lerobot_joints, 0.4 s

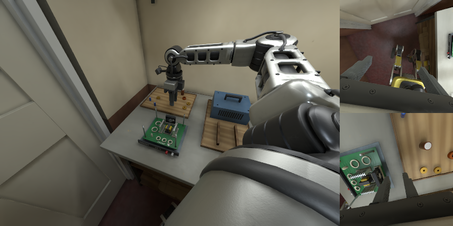R joints 112 69 -118 98 -83 82 2, 431 -381 116, -1 1 -100, 42 -91 -1, 30. L joints 155 50 -111 116 -41 101 -117, 282 192 366, 0 0 -100, 0 -100 0, 110. Torso joints 350. Base. Head -42 42. Camera 102 -56 450, 55 -50 -67, -67 -74 0
{"right_j1.pos": 112.1, "right_j2.pos": 68.8, "right_j3.pos": -117.7, "right_j4.pos": 97.8, "right_j5.pos": -82.5, "right_j6.pos": 82.4, "right_j7.pos": 1.6, "right_grip.pos": 27, "left_j1.pos": 154.5, "left_j2.pos": 49.7, "left_j3.pos": -110.7, "left_j4.pos": 116.2, "left_j5.pos": -41.1, "left_j6.pos": 100.6, "left_j7.pos": -116.5, "left_grip.pos": 100, "t1.pos": 349.7, "forward.pos": 0.0, "left.pos": 0.0, "turn_left.pos": 0.0, "pan.pos": -42.4, "tilt.pos": 41.8}

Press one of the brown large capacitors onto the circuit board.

{"right_j1.pos": 101.4, "right_j2.pos": 56.8, "right_j3.pos": -116.0, "right_j4.pos": 67.3, "right_j5.pos": -77.9, "right_j6.pos": 77.3, "right_j7.pos": -15.5, "right_grip.pos": 27, "left_j1.pos": 154.6, "left_j2.pos": 49.7, "left_j3.pos": -110.7, "left_j4.pos": 116.2, "left_j5.pos": -41.0, "left_j6.pos": 100.6, "left_j7.pos": -116.5, "left_grip.pos": 100, "t1.pos": 349.6, "forward.pos": 0.0, "left.pos": 0.0, "turn_left.pos": 0.0, "pan.pos": -42.4, "tilt.pos": 41.8}
